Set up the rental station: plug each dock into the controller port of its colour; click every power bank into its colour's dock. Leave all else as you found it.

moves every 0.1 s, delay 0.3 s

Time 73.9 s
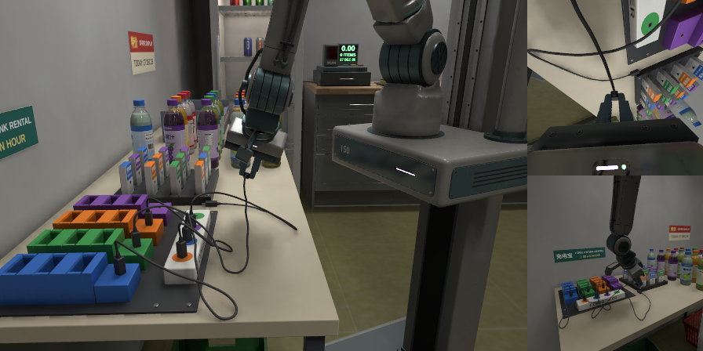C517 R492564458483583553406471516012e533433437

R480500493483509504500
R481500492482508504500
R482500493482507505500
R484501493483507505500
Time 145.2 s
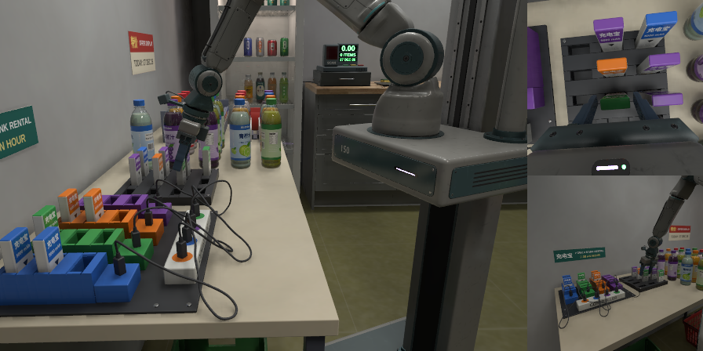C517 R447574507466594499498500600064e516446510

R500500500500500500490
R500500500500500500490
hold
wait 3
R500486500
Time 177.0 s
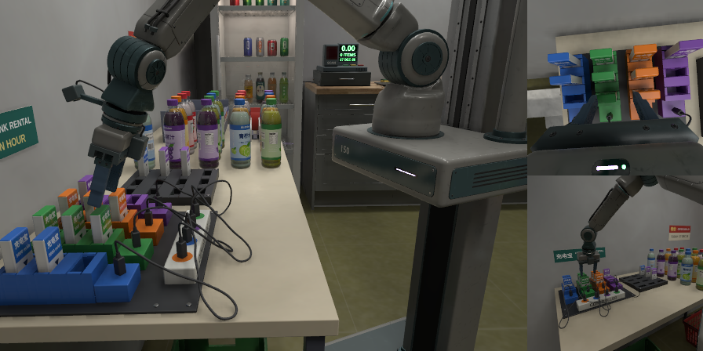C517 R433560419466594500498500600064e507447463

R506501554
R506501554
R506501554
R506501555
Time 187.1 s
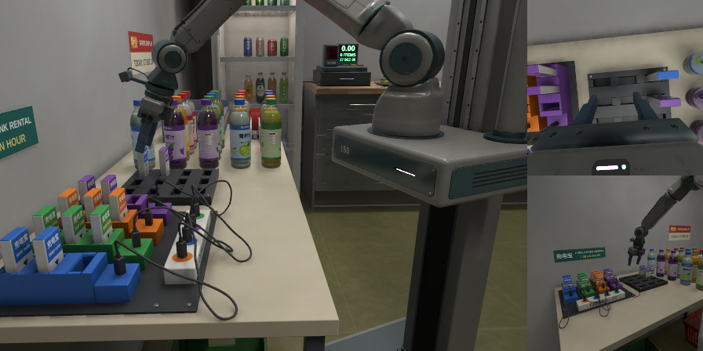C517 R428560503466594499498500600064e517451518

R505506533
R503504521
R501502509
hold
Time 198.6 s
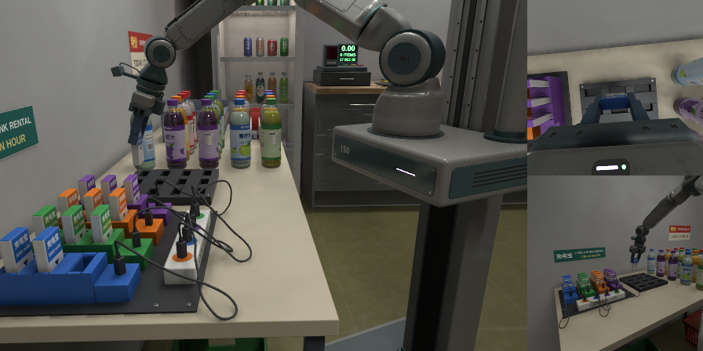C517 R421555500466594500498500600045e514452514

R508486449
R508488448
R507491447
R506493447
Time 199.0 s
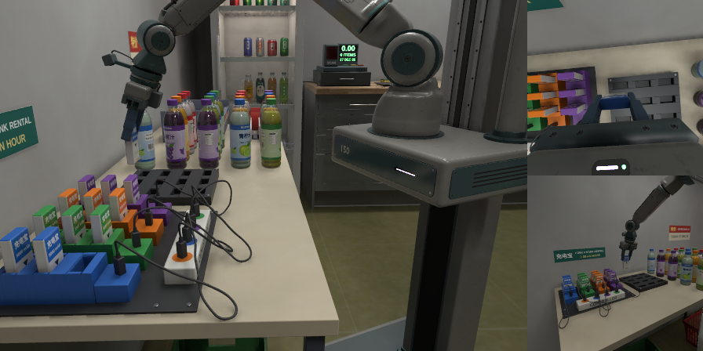C517 R425548478466594500498500600045e514444501

R506496447e495498471
R505498447e494501472
R504499447e493503470
R504500446e493504469
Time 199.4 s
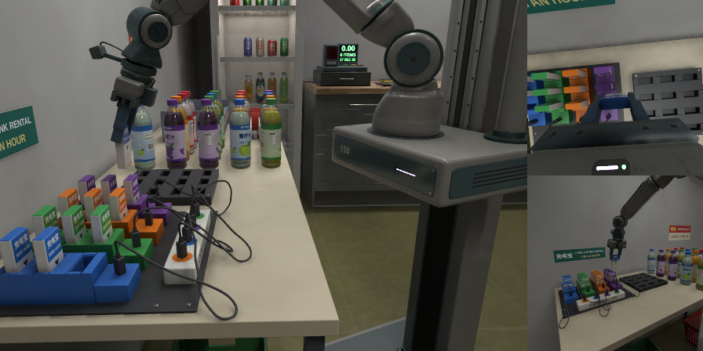C517 R428545455466594500498499600045e513441488

R505500446
R505500447
R505499447
R505499446
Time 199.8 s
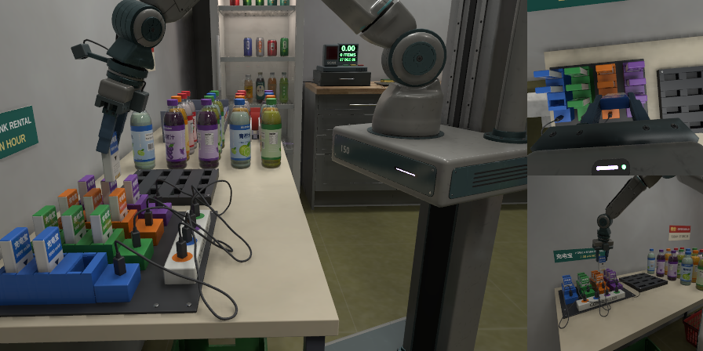C517 R429545431466594500498499600045e510443474

R504500447e494514469
R504500447e494516470
R504503449
R504513455
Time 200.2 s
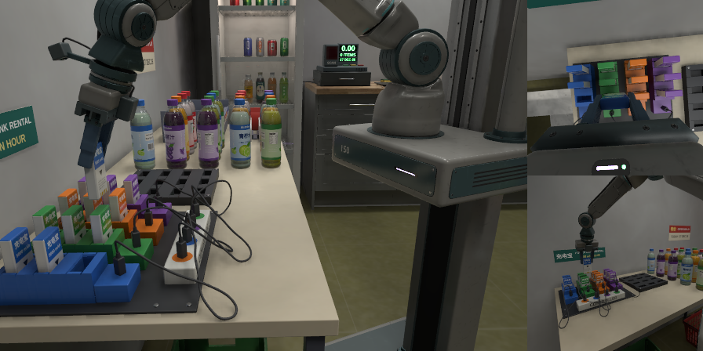C517 R431545408466594500498499600045e508448460

R504525466
R502529481
R501526493
R500515499
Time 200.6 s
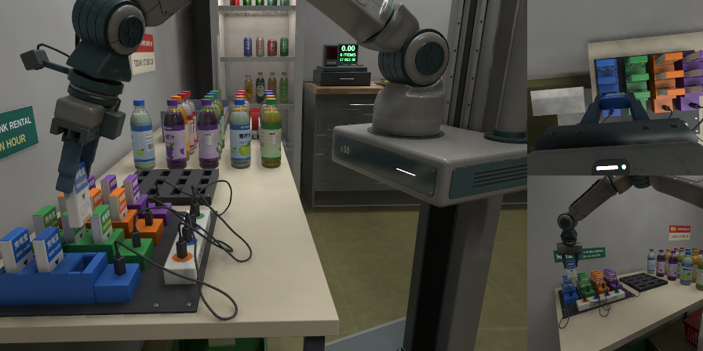C517 R432551389466594500498499600045e505456447

hold
hold
R500499501
hold
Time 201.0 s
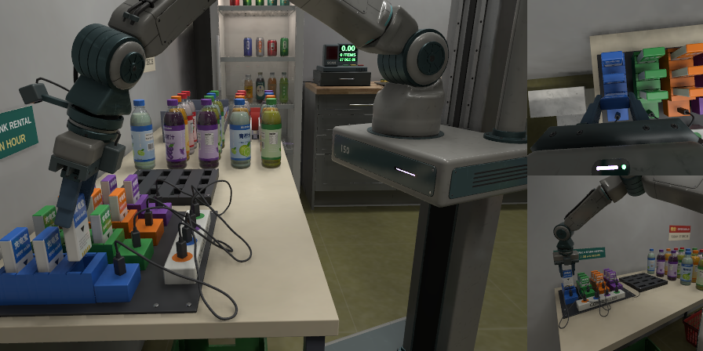C517 R432558387466594500498499600045e504460444

hold
R500507500
R500515500
R500520500
R500520500
R500521500e494513498
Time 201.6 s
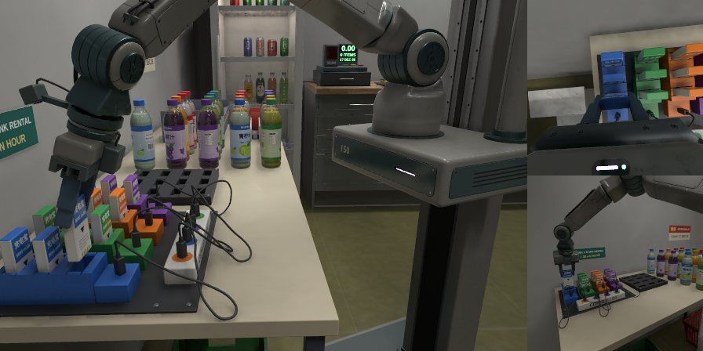C517 R432561387466594500498499600045e503462443

R500521500
R500520500
R500516500
R499514501
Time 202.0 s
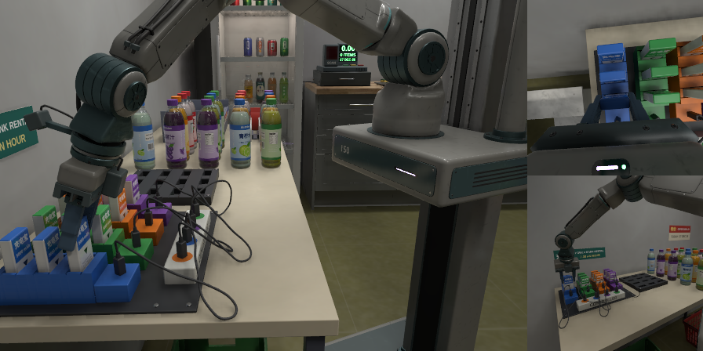C517 R432570387466594500498499600045e501467442

R499512500
R499506500
R499499500
R499498500
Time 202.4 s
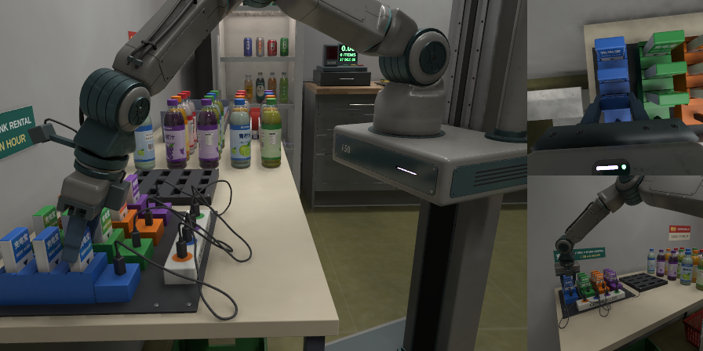C517 R433572387465594500498499600046e501468441

hold
hold
R499498500500500499519
hold
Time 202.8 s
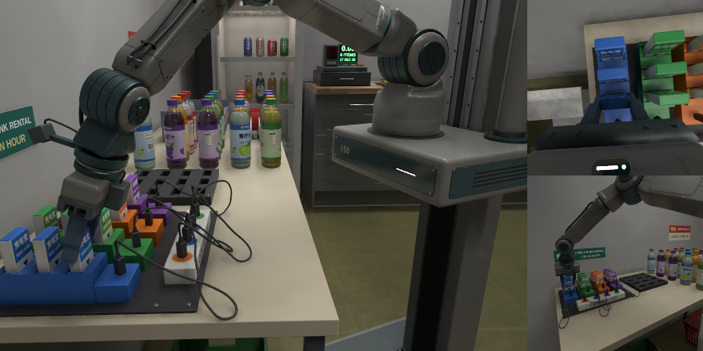C517 R433572387465594500498499600045e501467441

hold
hold
R501493501
R501482501
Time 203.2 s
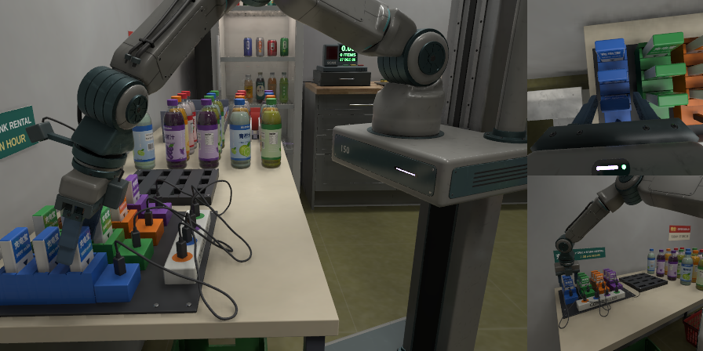C517 R432571387466594500498499600064e501467441

R501468500
R501458500
R506454504500500500510e511473513
R516456509e515467517
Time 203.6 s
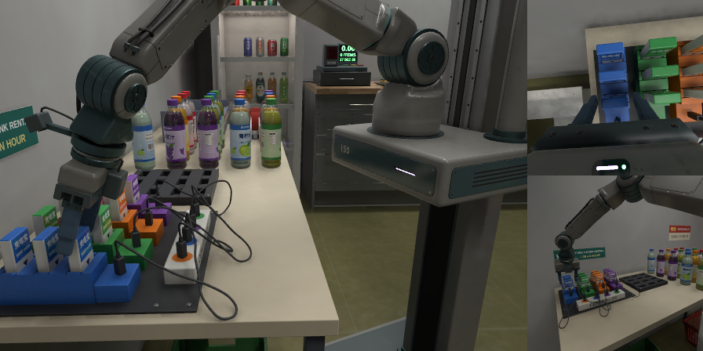C517 R432564387466594500498499600064e503463443

R525460513500500500524e520462518
R531465517e524461518
R534469518500500500514e527462518
R534471519e529465518
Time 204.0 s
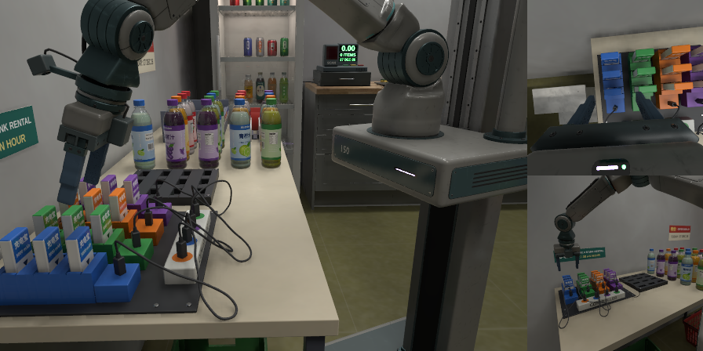C517 R439545390466594500498500600088e509449449

R531474517500500500508e527471516
R524480513
R515488508
R506495503
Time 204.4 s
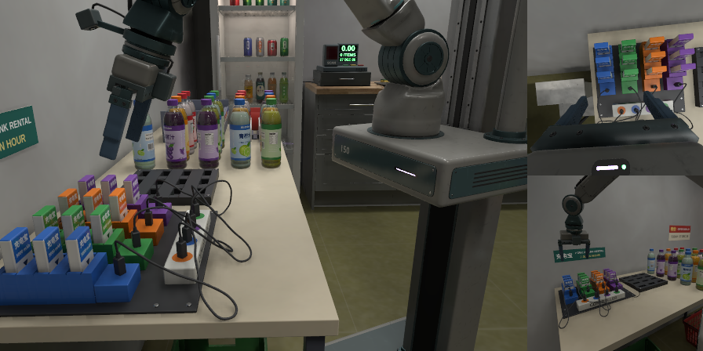C517 R453532398465594500498500600110e522433457

hold
hold
hold
hold
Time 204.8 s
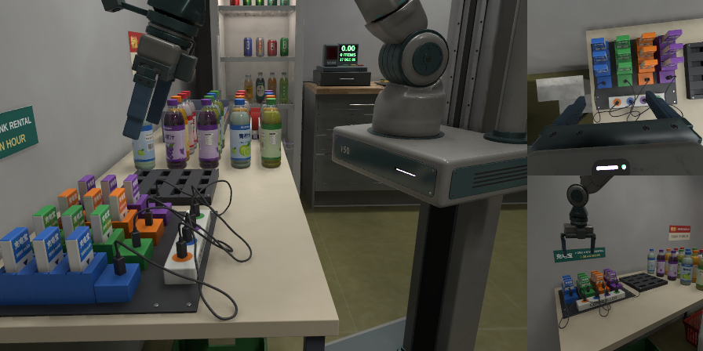C517 R457529400465594500498500600110e526430459

hold
hold
hold
hold
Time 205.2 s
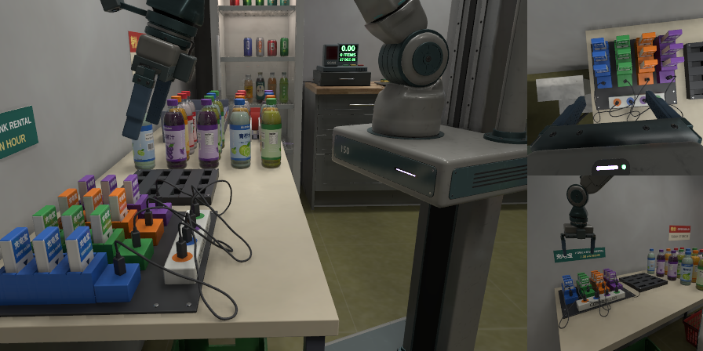C517 R457529400465594500498500600110e526430459

hold
hold
hold
hold
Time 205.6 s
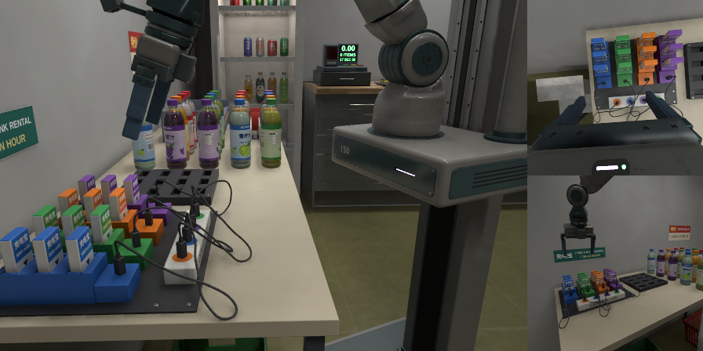C517 R457529400465594500498500600110e525430459

done
